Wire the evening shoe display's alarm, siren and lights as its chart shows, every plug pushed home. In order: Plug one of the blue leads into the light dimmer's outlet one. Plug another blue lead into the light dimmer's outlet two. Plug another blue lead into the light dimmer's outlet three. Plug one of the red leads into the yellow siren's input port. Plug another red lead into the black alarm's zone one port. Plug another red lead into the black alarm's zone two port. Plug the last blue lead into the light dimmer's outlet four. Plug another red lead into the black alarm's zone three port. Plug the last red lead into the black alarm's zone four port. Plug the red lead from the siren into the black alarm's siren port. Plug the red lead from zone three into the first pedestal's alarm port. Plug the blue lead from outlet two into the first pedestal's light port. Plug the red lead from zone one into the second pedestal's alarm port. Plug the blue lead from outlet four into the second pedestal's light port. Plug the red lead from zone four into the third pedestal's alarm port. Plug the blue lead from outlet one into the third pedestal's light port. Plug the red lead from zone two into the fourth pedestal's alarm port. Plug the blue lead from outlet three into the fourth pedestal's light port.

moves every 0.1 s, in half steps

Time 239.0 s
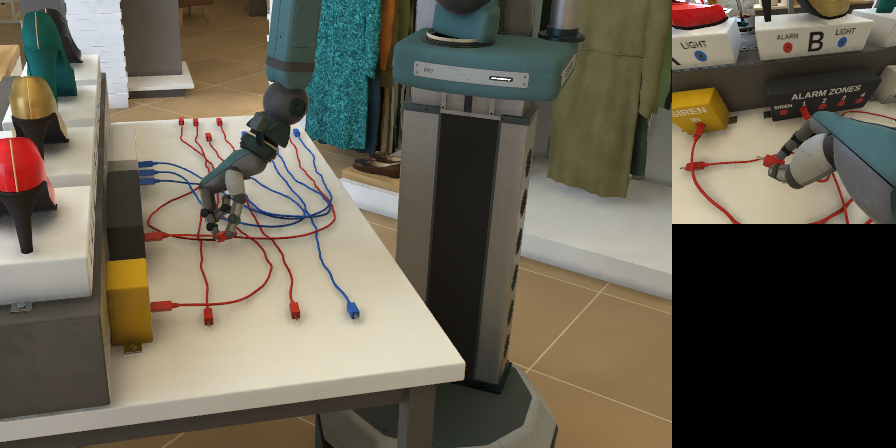C524 R456642556506576436409530528002t516534624i516557625m507545563e499510596

R484498541493528484500
R485498539493530484500
R483500538491530486500
R483500538492530486500
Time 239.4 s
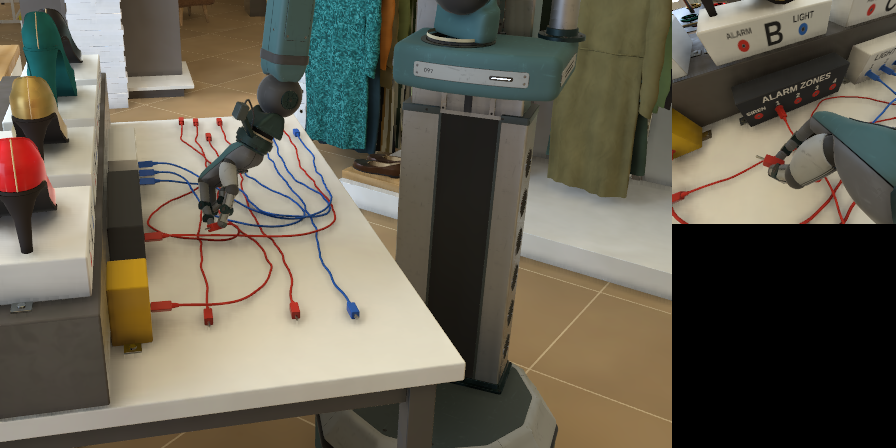C524 R453642564499572430421543545002t516534624i516557625m507545563e497509600

R485500539493530484500
R485500539492532486500
R483500538492532486500
R481502538492530486500
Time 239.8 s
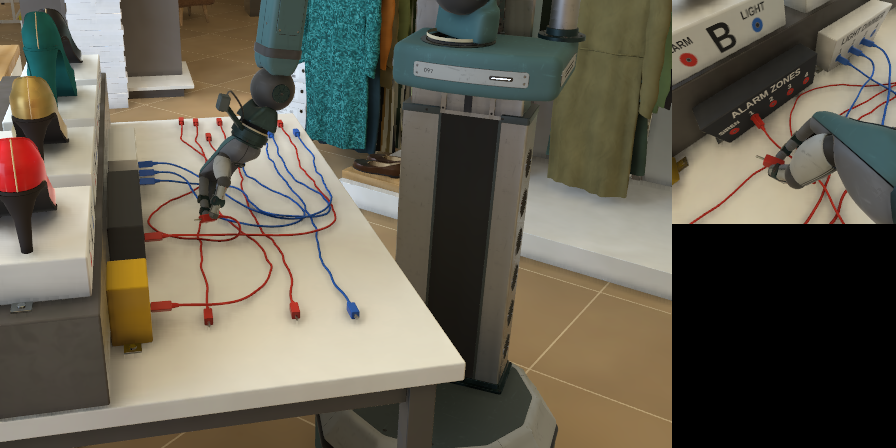C524 R449642572490568427439554559002t516534624i516557625m507545563e496507605

R479502537492530486500
R476502538492532488500
R476504538492532488500
R473508537494532487500
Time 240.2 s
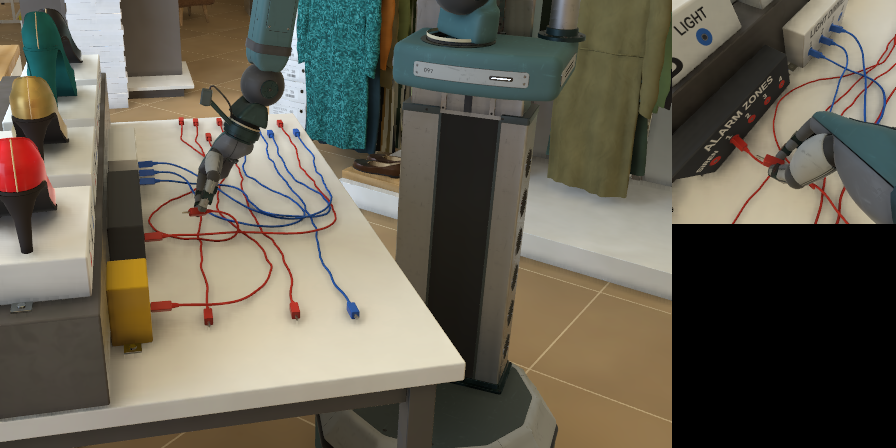C524 R444643580479565427460562567002t516534624i516557625m507545563e494507609

R465512534494532487500
R461516523494528489500t501510497i502490497
R461520511495524491500t501512496i502488496
R465520501496516494500t501513496i502486495
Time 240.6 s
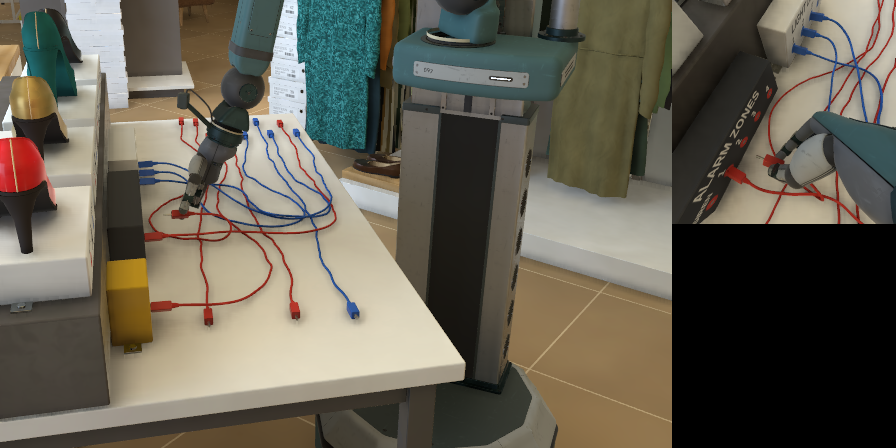C524 R436646583470564429479568570002t516534624i516557626m507545563e490511611

R473518498498510495500t501515495i502485494
R481512499t501517495i503483494
R489506500500502500500t501511497i502488496m500500499
R494502500t500508498i501492498
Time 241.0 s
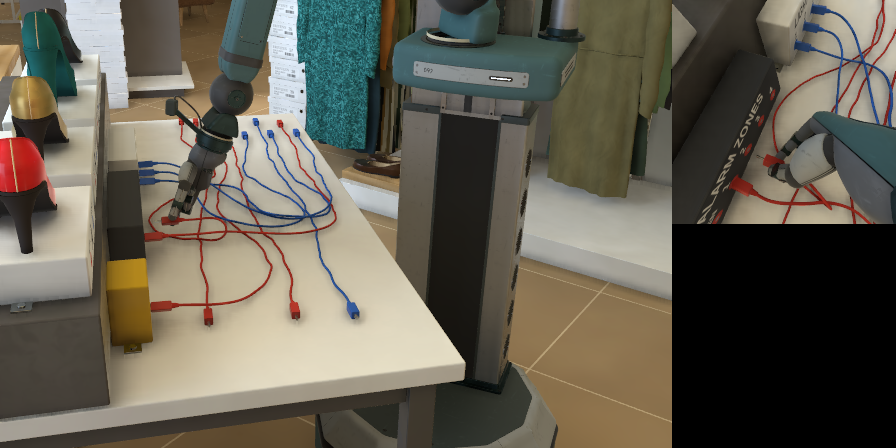C524 R432649583468564430482569570002t516534625i516557626m507545563e488515611

hold
hold
hold
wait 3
R496504499501502498500
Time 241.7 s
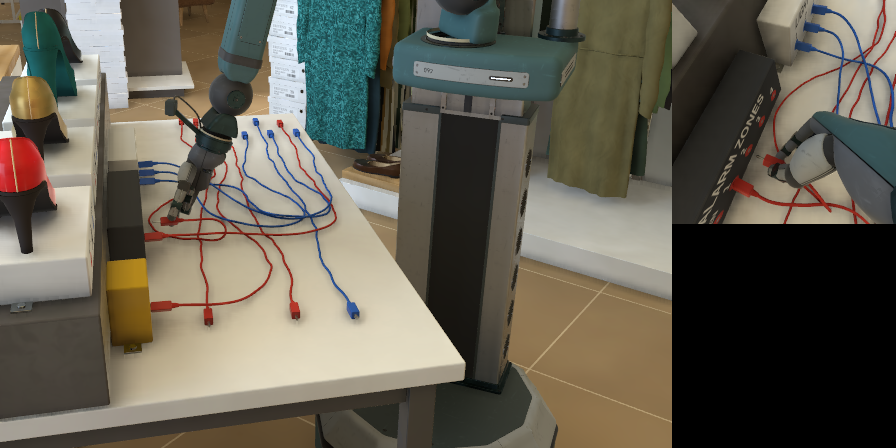C524 R432649583468564430482569570002t516534625i516558626m507545562e488515611

R494508498500502496500
R492508499501502496500
R492504499501502496500
R490500498
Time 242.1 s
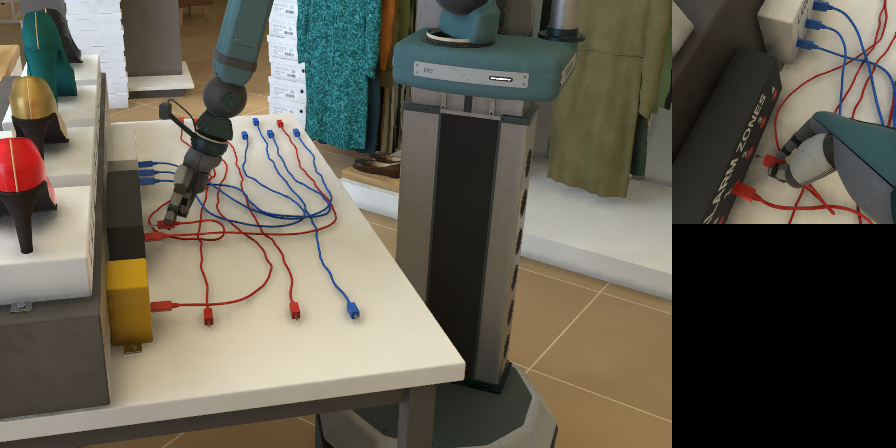C524 R430650582469565431485569571002t516534625i516558626m507545562e487517610

R490500498
R488500497
R488500497
R489500496500502500500
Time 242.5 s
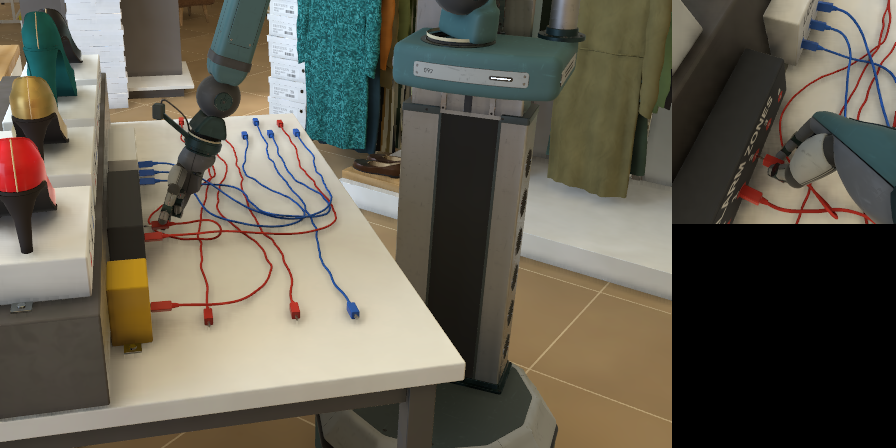C524 R428650582469565431486569571002t516534625i516558626m507545562e487517610

R491500496501502498500
R493498497
Rt502509497i502489496
Rt502511496i502487495
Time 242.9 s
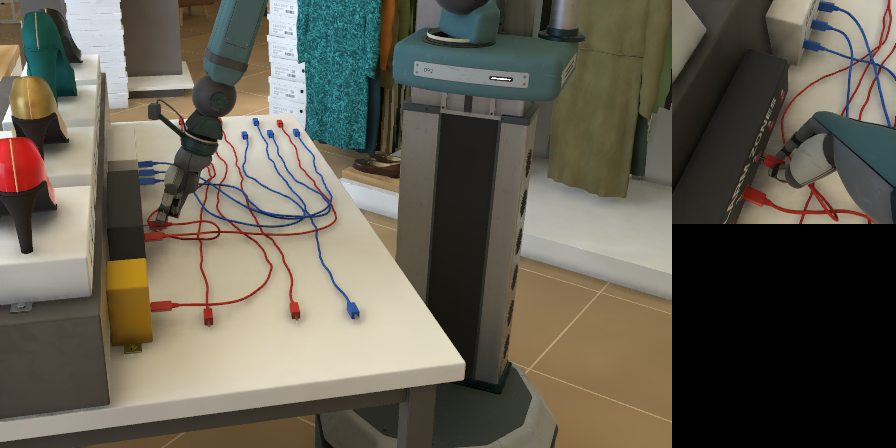C524 R427650581469566431487569571002t516535624i516558626m507545562e487518610

Rt502513496i502486495
Rt502515495i503485494
R496500499t503520493i504480492m500500501
R493500497500502500500t504528488i506472486
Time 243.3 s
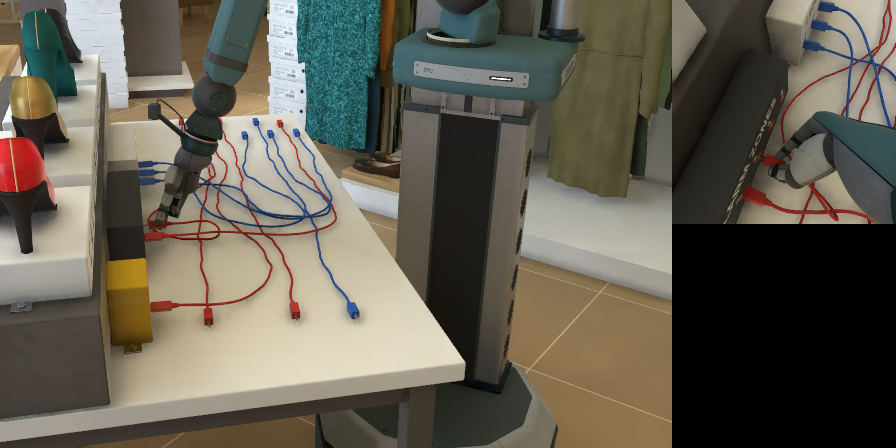C524 R427650581469566431487569571001t516535624i519557626m507545562e487518610

R487498495498504499500t503528488i503471485
R486496492499504497500t504528488i500471484
R486496492500504496500t507527488
R483498493500504496500
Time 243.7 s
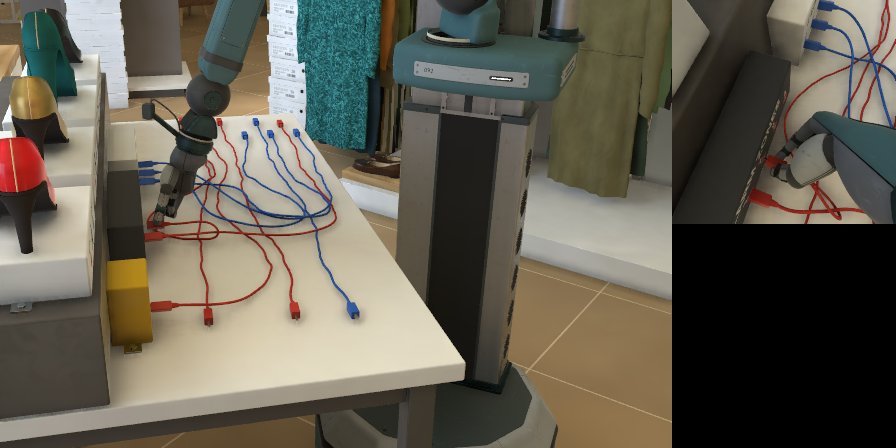C524 R425650581469566432491569571000t513536624i516556625m507545563e486519610

R481498493499504497500t509528487i506472485
R482498491
R484498492500502500500
R486498492501502498500
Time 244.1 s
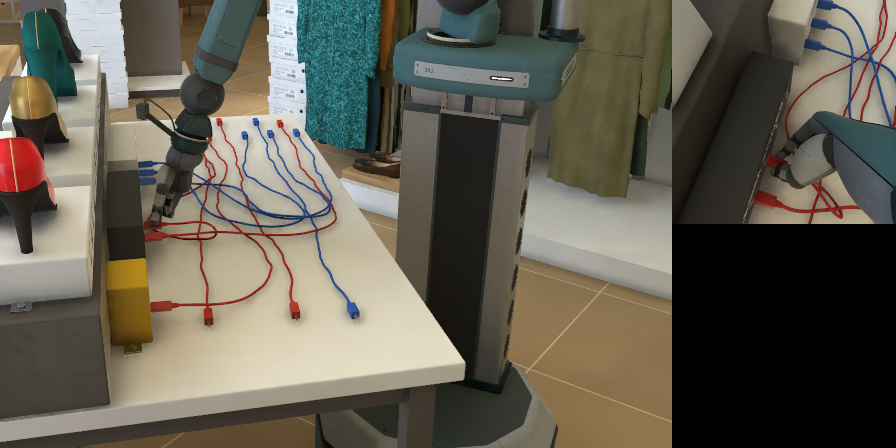C524 R423650580469567433494570572000t512537624i516557626m507545563e486519610

hold
R489498496500496504500
R490500498499494508500t511527488i506470485m500500499
R496502499499494508500
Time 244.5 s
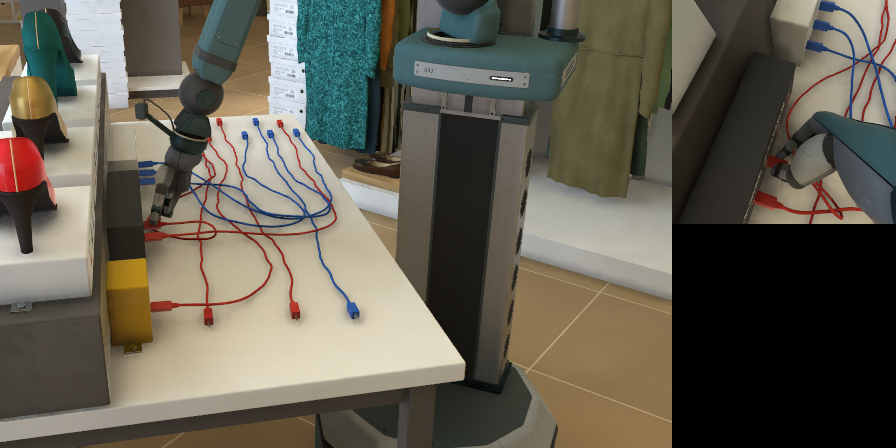C524 R423650581469567432492569572000t512537623i516558626m507545563e486519610

R503502499500494506500
R506502502500496506500
R507502503500496506500
hold
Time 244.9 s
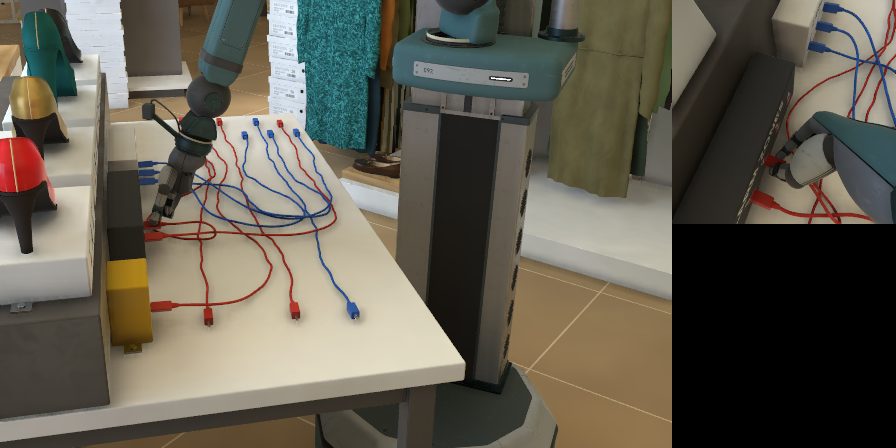C524 R424650581468565431486569571000t516536624i516557626m507545562e486519610

hold
Rt507526489i505472486
R502502501t504513496i502486495
R500502500501500498500t500499500i500501500
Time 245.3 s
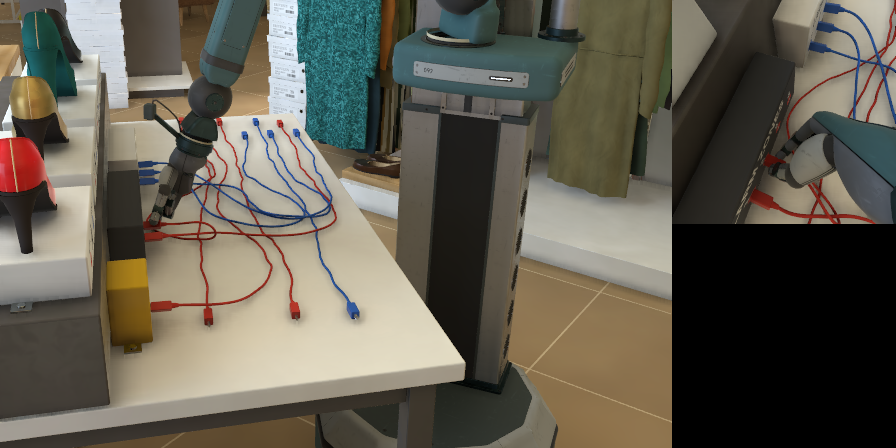C524 R424650581468565431486569571002t516535624i516557626m507545562e486519610

Rt500498500i500502500
R501498503t500496500i499504500
R508486514500502500500t500494500i499507500m500499503
R516472524m500499504
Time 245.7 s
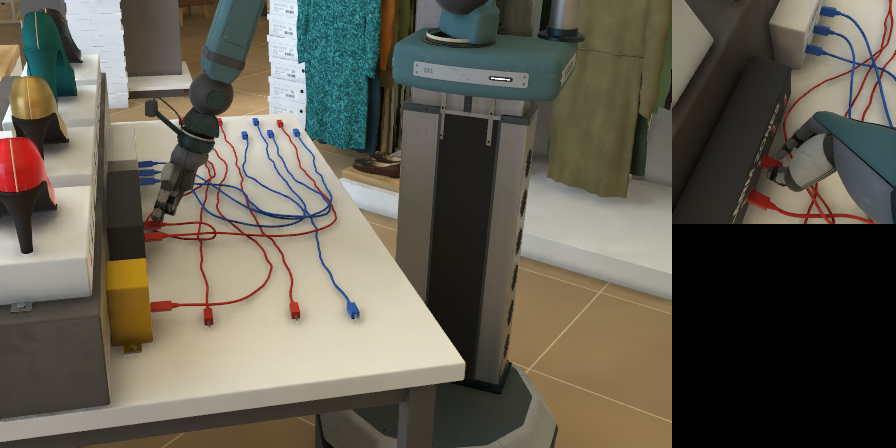C524 R425648583468565431486569571009t516530624i516563626m507544564e487517611

R533460519501496503500t500498500i500503500m500499508
R548454504502488507500
R562468479502478512500i500499500m499500503
R567486460503472514500m499500502
